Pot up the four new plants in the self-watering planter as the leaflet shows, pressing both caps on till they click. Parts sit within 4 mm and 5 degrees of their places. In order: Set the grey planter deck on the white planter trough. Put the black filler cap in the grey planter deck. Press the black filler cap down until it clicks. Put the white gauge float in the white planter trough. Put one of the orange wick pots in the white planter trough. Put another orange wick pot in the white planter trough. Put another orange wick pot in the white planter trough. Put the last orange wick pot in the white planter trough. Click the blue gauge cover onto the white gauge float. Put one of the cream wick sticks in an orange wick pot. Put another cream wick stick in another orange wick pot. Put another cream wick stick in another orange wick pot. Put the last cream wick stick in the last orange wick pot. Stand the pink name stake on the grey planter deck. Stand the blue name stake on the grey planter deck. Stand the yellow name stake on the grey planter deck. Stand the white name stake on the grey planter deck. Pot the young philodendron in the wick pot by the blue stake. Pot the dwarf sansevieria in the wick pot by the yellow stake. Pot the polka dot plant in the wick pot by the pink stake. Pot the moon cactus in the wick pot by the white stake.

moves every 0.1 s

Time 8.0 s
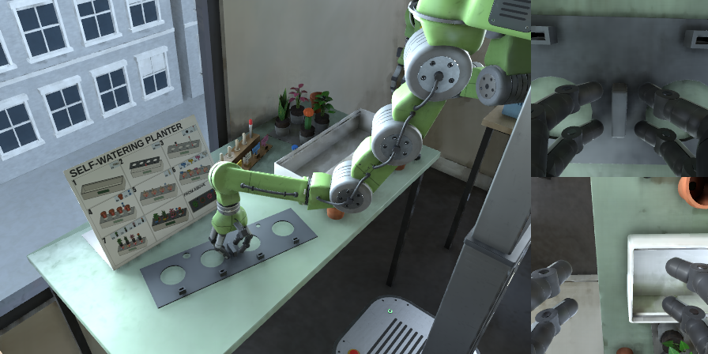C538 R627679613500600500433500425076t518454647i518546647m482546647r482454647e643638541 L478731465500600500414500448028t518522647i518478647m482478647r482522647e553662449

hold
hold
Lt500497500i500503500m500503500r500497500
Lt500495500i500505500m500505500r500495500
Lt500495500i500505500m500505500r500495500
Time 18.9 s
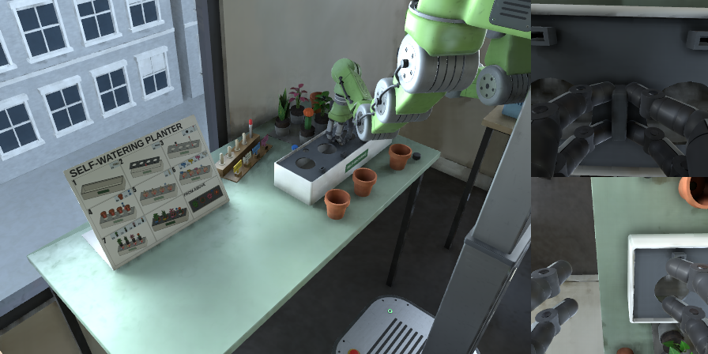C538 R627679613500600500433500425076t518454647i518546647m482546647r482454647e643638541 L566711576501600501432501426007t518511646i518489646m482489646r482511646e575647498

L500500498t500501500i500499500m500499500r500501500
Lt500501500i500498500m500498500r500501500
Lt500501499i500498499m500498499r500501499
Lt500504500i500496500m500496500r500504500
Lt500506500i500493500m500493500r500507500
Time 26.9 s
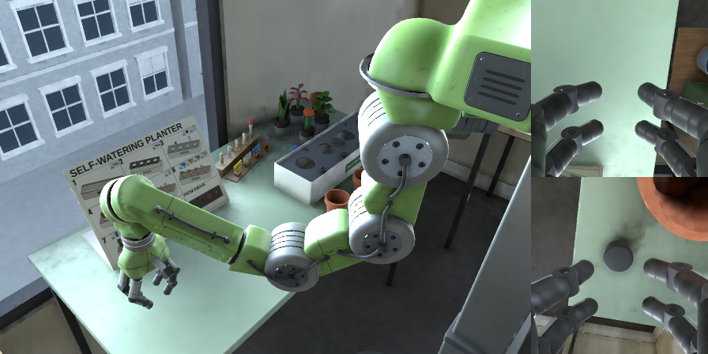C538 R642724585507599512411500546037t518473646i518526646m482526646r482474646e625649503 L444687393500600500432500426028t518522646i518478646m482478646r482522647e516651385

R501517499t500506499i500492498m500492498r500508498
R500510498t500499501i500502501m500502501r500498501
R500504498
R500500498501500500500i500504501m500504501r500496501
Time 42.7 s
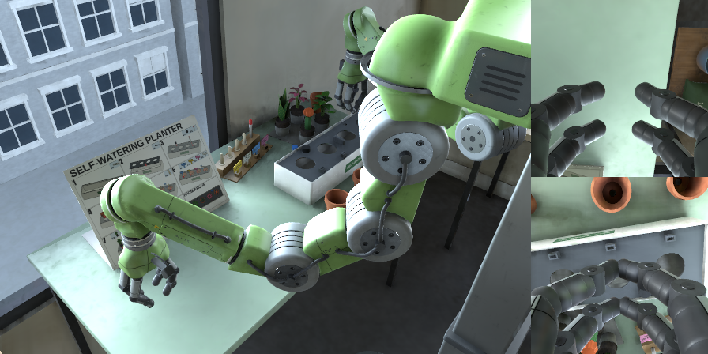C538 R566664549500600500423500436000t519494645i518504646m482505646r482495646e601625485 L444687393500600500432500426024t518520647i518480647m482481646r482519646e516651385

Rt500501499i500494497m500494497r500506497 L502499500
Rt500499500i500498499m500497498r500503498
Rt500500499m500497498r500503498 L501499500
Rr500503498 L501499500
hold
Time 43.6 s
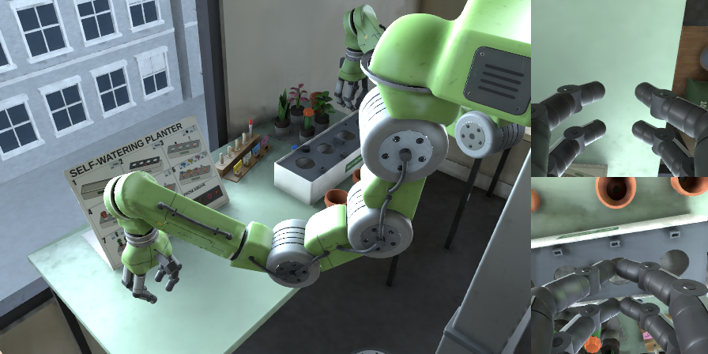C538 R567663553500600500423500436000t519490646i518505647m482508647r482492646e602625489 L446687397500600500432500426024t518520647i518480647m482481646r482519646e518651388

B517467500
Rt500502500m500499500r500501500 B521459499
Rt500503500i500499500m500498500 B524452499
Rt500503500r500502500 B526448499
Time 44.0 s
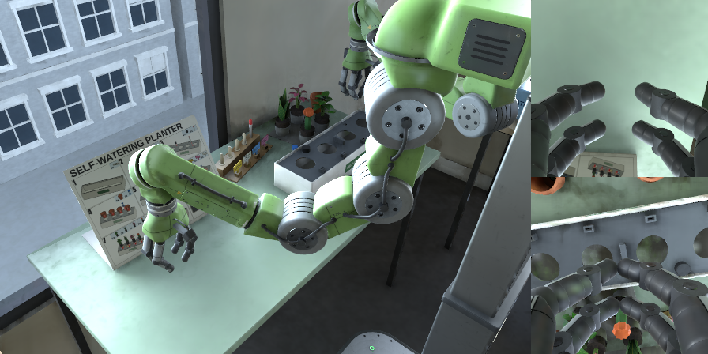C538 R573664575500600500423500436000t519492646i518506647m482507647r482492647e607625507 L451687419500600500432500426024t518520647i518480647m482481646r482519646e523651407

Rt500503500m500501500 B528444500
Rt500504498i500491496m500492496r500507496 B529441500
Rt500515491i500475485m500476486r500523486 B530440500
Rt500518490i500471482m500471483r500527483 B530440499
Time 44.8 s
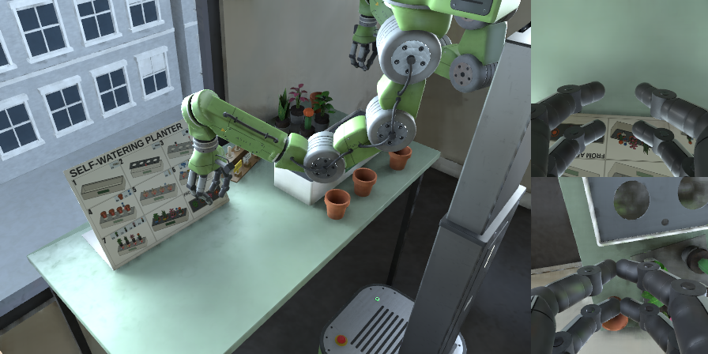C538 R589664630500600499423500436000t519491646i518504646m482506646r482494646e623625562 L467687475500600499432499427024t518520647i518480647m482481646r482519646e538651462

Rr500502499 B522458499
Ri500497498 B518464499
B514471500
B510479500
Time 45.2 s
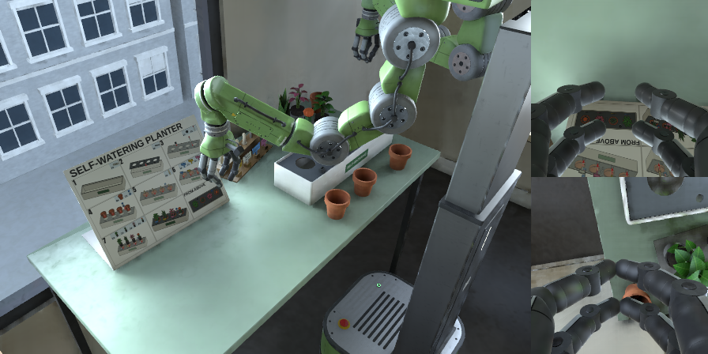C538 R594664646500600499423500436000t519491645i518504646m482506646r482493646e628625579 L471687491500600500432500427024t518520647i518480647m482481646r482519646e543651480

B506489500
Ri500497499
hold
hold
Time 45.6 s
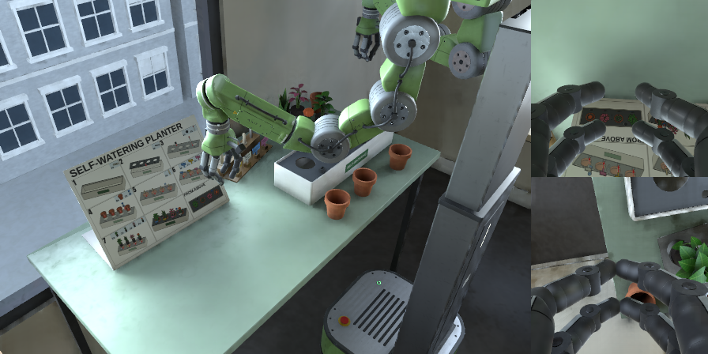C538 R594664647500600500423500436000t519491645i518504646m482506646r482493646e629625582 L472687492500600500432500427024t518520647i518480647m482481646r482519646e543651483

hold
hold
hold
R502502501 L502500501
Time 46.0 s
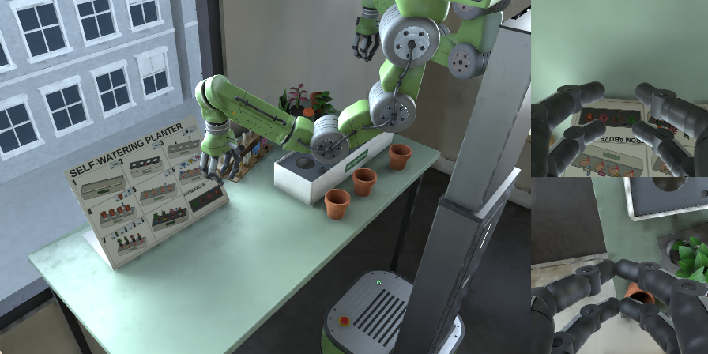C538 R594664647500600500423500436000t519491645i518504646m482506646r482493646e628625582 L472687492500600500432500427024t518520647i518480647m482481646r482519646e543651483

R501506500e500507501 L501506499e500507500
R501514498e500515501 L501514498e499515500
R501521498e500522500 L501522499e500521500
R501524499e500524501 L500525499e500523500
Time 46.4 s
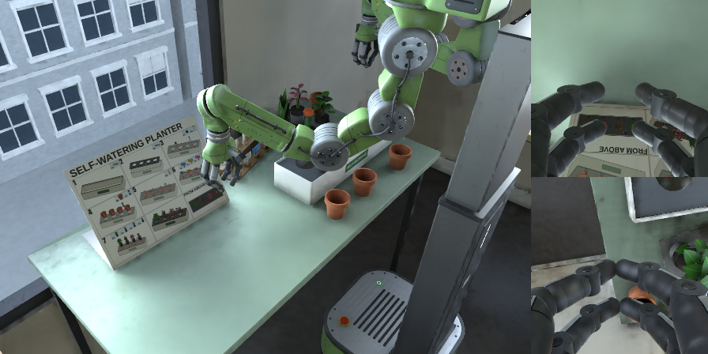C538 R594671647500600500423500436000t519491645i518504646m482506646r482493646e628631582 L472695492500600500432500427024t518520647i518480647m482481646r482519646e544657483

R501524500t500503500e499524501 L501524500e499524500
R501521500e499521501 L501520500e499522500
R501514500e499516501 L501513500e498517500
Rt500502499
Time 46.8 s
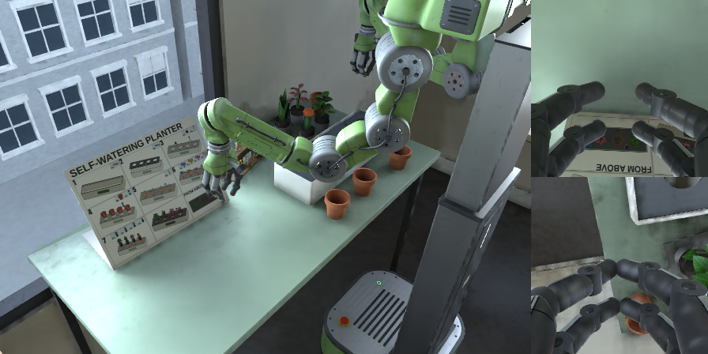C538 R594679647500600500423500436000t519492646i518505646m482506646r482493646e628640582 L471702492500600500432500427024t518520647i518480647m482481646r482519646e543666483

hold
hold
Rr500503499
Ri500496498 L501500500
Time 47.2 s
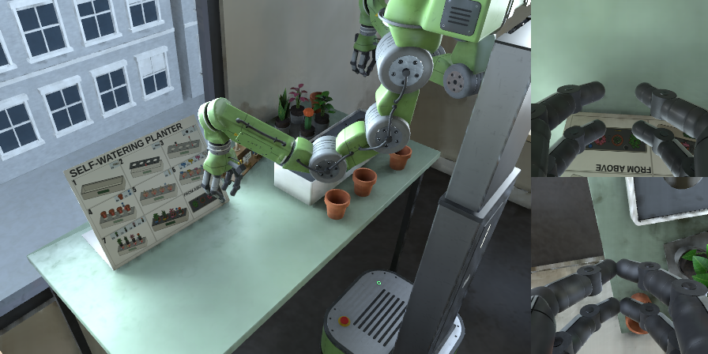C538 R594679647500600500423500436000t519492646i518505646m482506646r482493646e628641582 L472702492500600500432500427024t518520647i518480647m482481646r482519646e543666483

L501500502
L503499507
L506498514
L511497528501500501500
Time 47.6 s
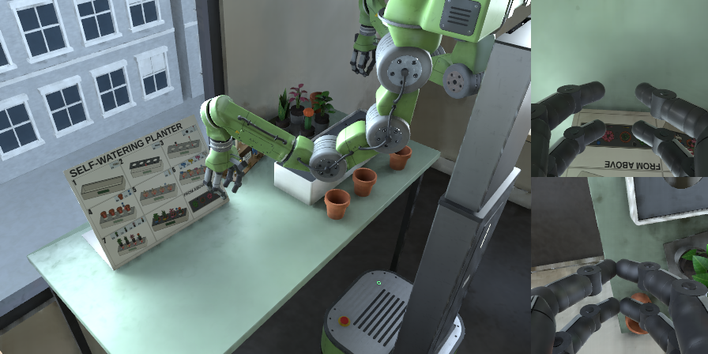C538 R594679647500600500423500436000t519492646i518504646m482506646r482493646e628641583 L473702497500600500432500427024t518520647i518480647m482481646r482519646e544666484

L515496539502500502500
L517495546
Rm500496499 L517495550502500501500
L518495552502500502500
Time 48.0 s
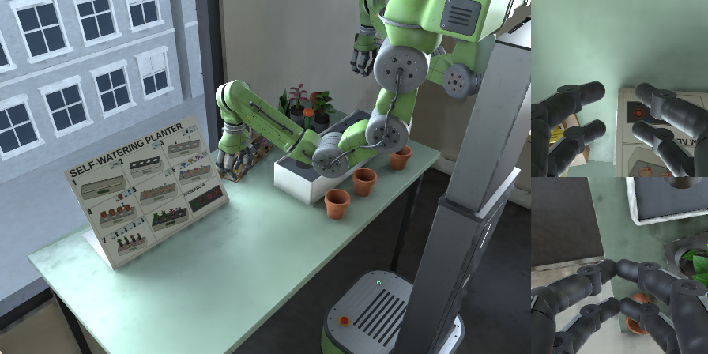C538 R594679647500600500423500436000t519492646i518504646m482506646r482493646e628641582 L480700518497600502432499427024t518520647i518480647m482481646r482519646e548668490

Rm500496498r500504498 L517495551502500502500
Rm500496498 L516495551502500501500
L514495551503500501500
L512494552503500502500
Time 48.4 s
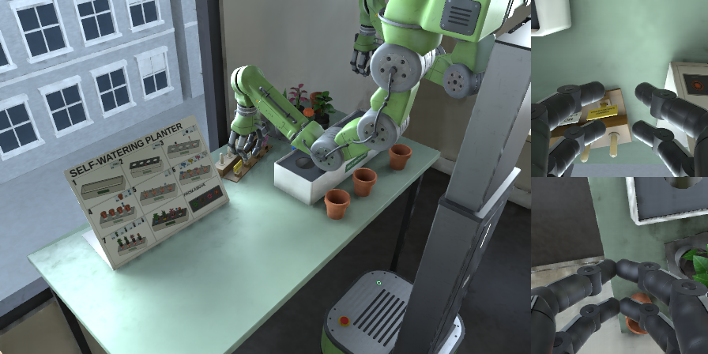C538 R594679647500600500423500436000t519492646i518504646m482506646r482493646e628641582 L487698541494600504432499427024t518520647i518480647m482481646r482519646e548668498

L509494552
L506495552502500501500
L502494552503499502500
Rr500503499 L499494553503500502500
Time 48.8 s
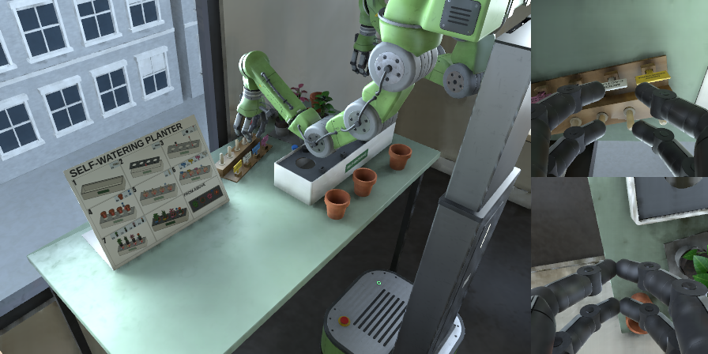C538 R594679647500600500423500436000t519492646i518504646m482506646r482493646e628641582 L488696565492599506433499426024t518520647i518480647m482481646r482519646e545666510

L497494553503500502500
L495494552503500502500
L494494552503500502500
L494495552503500503500
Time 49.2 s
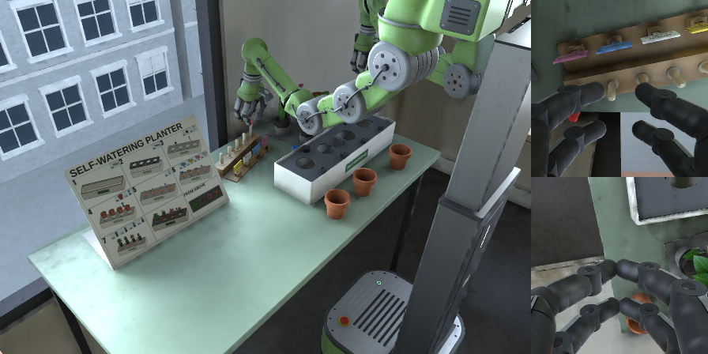C538 R594679647500600500423500436000t519492646i518504646m482506646r482493646e628641582 L486695588490599508433499426024t518520647i518480647m482481646r482519646e540657524

L495497551503500503500
L495501546503500502500
L495506537503500502500
L497510521
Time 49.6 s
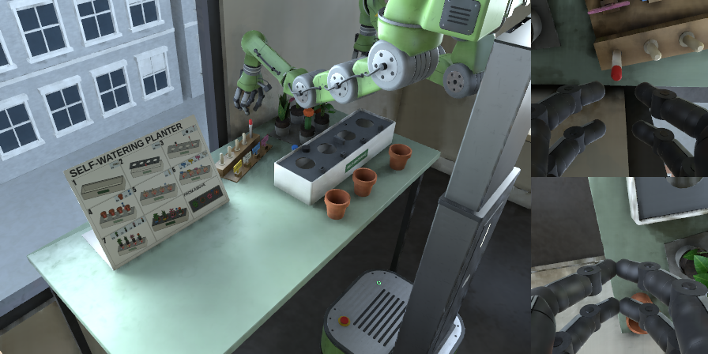C538 R594679648500600500423500436000t519492646i518504646m482506646r482493646e629641582 L485696608488599510433499426024t518520647i518480647m482481646r482519646e537643537

L499511507
L499507500
hold
hold
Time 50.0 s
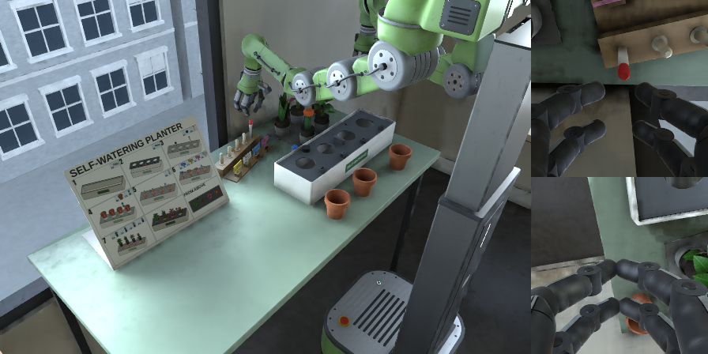C538 R594679647500600500423500436000t519492646i518504646m482506646r482493646e629641582 L485699609487599511433500426024t518520647i518480647m482481646r482519646e537641538

hold
hold
hold
L499499497
hold
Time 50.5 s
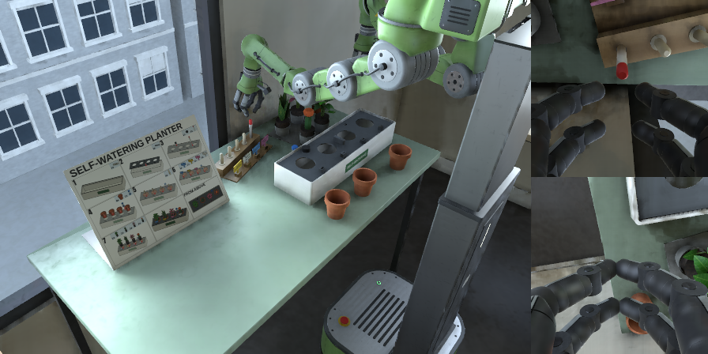C538 R594679647500600500423500436000t519492646i518504646m482506646r482493646e629641582 L484699608487599511433500426024t518520647i518480647m482481646r482519646e537642538

L500499497
Rm500497499
hold
Lt500499500
L500502498t500498499i500502499m500502499r500498499
L500506498t500495498i500508498m500507498r500492498
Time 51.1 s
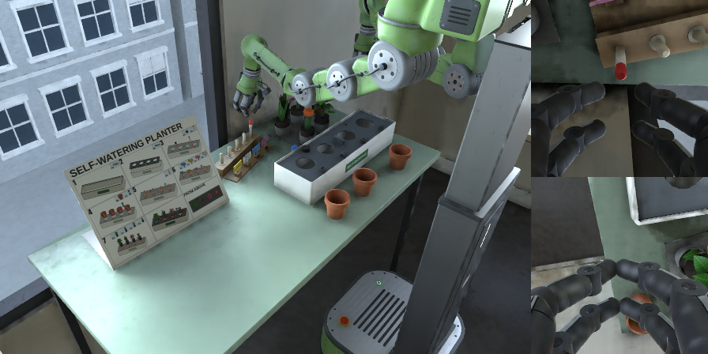C538 R594679647500600500423500436000t519492646i518504646m482506646r482493646e629641582 L484700608487598511433500426023t518519646i518480646m482481646r482519646e537642538

L501512498t500499500i500502500m500501500r500498500
L501516498501500500500t500497499i500505499m500504499r500495499
L500516497t500501501i500498501m500498501r500503501
L500512498t500499500i500503500m500503500r500497500
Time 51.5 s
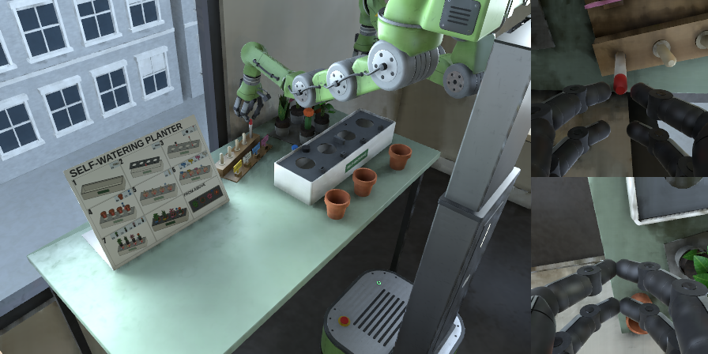C538 R594679647500600500423500436000t519492646i518504646m482506646r482493646e629641582 L484706608487598512433500426015t518516645i518485646m482485645r482515645e537642537

L501506498t500501501i500497501m500498501r500503501
L501502498t500501501m500498501
hold
Li500500501m500499500r500501500
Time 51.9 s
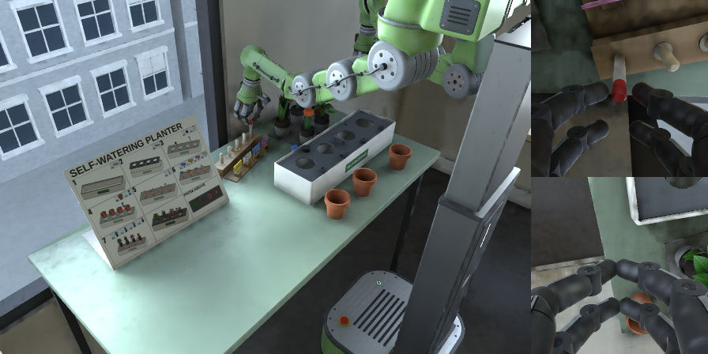C538 R594679647500600500423500436000t519492646i518504646m482506646r482493646e629641582 L484708608487598512433500426019t518518647i518483646m482483646r482517646e537642537

Lt500495500i500504500m500504500r500496500
Li500505500
Lt500494500i500506500m500504500r500496500
Lt500495500i500505500m500505500r500496500
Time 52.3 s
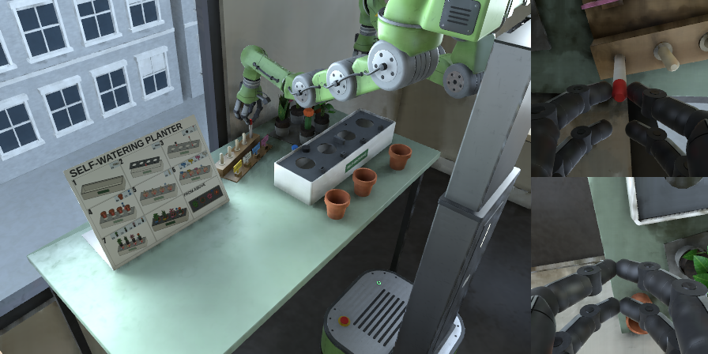C538 R594679647500600500423500436000t519492646i518504646m482506646r482493646e629641582 L484708608487598512433500426010t518512647i518487647m482487646r482513646e537643537

Lt500500499i500500499r500496500
Lt500500499i500500499m500505500r500496500
Lm500505500r500495500
Lm500505500r500495500
